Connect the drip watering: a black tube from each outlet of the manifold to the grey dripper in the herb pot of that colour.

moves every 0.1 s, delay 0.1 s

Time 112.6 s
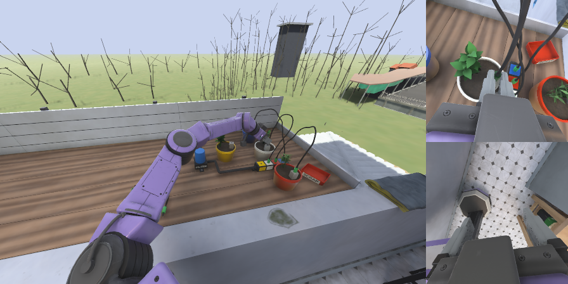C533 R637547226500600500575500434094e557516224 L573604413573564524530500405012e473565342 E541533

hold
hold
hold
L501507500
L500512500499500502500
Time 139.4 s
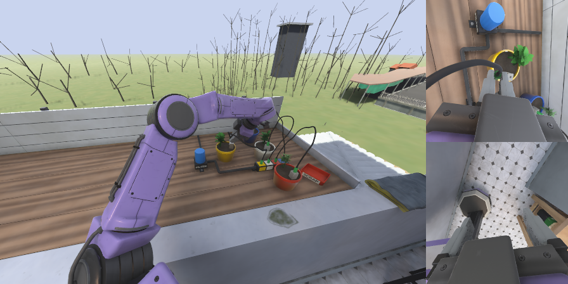C533 R637547226500600500575500434094e557516224 L521591397461583541511460591012e476532323 E541533

L507499519493523510500
L507500519493523511500
L507500519494523511500
L506501520494523512500
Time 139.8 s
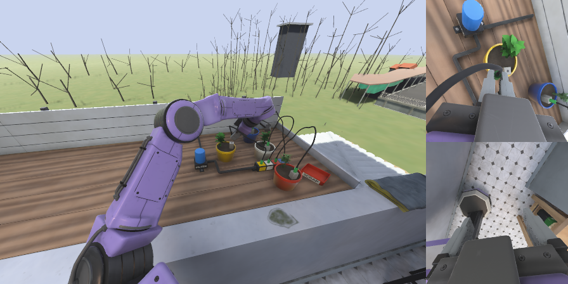C533 R637547226500600500575500434094e557516224 L523591404463582544541471587012e480537326 E541533

L505501520495522512500
L503501521496522513500
L503501521497522514500
L502502522497522515500
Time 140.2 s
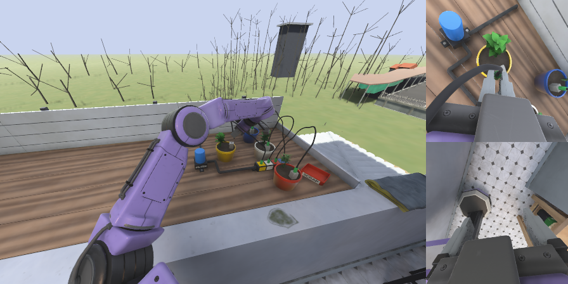C533 R637547226500600500575500434094e557516224 L524591409463579548561481577012e482539327 E541533

L501502522498521515500
L499503521499519515500
L498503518500516513500
L498502515501513510500
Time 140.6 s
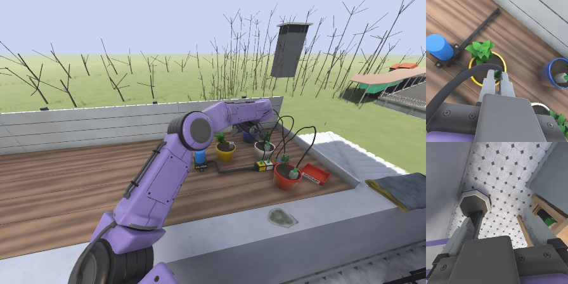C533 R637547226500600500575500434094e557516224 L524592416462575555579495561012e484543328 E541533

L499501509501508506500
hold
hold
hold
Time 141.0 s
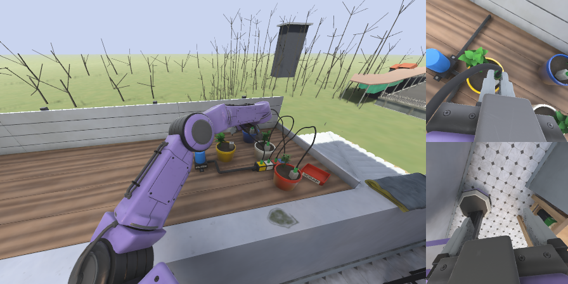C533 R637547226500600500575500434094e557516224 L524592419462571559584500554012e485544329 E541533

L500509500
L500519500
L500529500501500501500
L500533501
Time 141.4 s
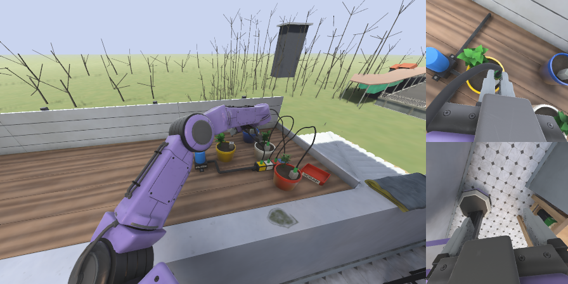C533 R637547226500600500575500434094e557516224 L524597419462571559584500554012e485545330 E541533

L500529500
L500523500
L500513499
hold
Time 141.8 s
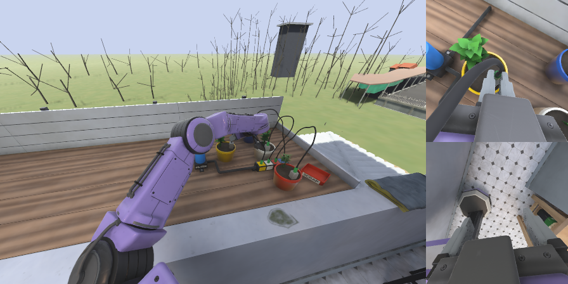C533 R637547226500600500575500434094e557516224 L524604419461571559584500554012e485548330 E541533

hold
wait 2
L499507501499500499500
L499512501498500499500
L499518501497500499500
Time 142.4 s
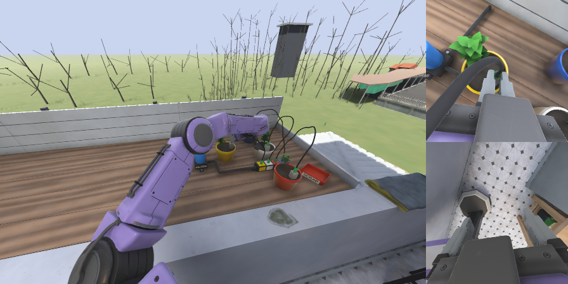C533 R637547226500600500575500434094e557516224 L524605419462570560584500554012e485548331 E541533

L500522500497500499500
L500524500496500499500
L500525500
L500526501494500498500
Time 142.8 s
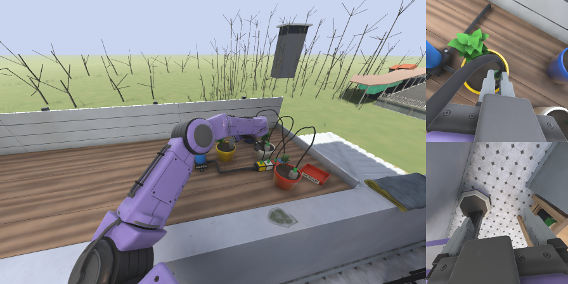C533 R637547227500600500575500434094e557516225 L525607420462570561584499554012e485549333 E541533

L499526501
L499526501
L499526501
hold
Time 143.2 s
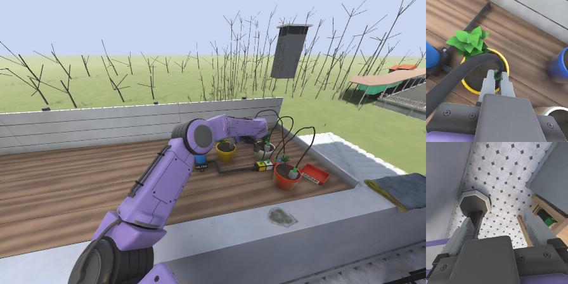C533 R637547227500600501575500434094e557516225 L525608421463570561585498553013e485549333 E541533

L500522500
L500517501495499499500
L499510501496499500500
L499504501
